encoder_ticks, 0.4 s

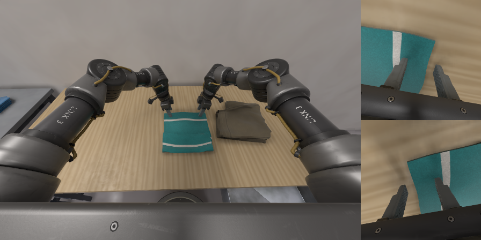R joints 90 6 -127 50 -51 31 53, 659 -127 832, -3 21 -98, -100 -4 2, 51. L joints 90 -1 -127 49 -49 30 64, 654 68 832, -1 -21 -98, 100 4 -2, 49. Torso joints 732. Base. Head 0 52. Camera 126 0 1421, 62 0 -79, 0 -100 0
3075,2111,606,2622,1473,2402,2654,51,3074,2042,600,2610,1492,2390,2772,49,732,0,0,2048,2049,2639

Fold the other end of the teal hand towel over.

3067,2109,605,2616,1476,2400,2653,51,3066,2038,597,2600,1495,2390,2770,49,732,0,0,2048,2049,2639
